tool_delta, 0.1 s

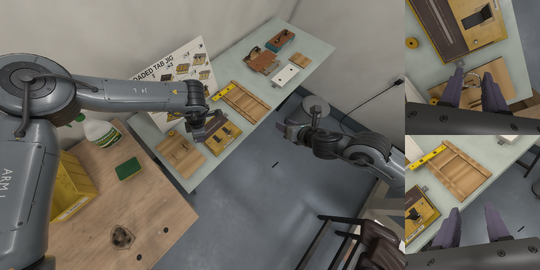R 341 561 301, -10 71 70, 99 0 14, 40. L -14 614 271, 6 100 -2, 17 -3 -98, 32. Base. Camera 1551, 0 91 41, 100 0 0

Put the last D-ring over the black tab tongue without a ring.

R500500500 L543506505495503542491 B500500500
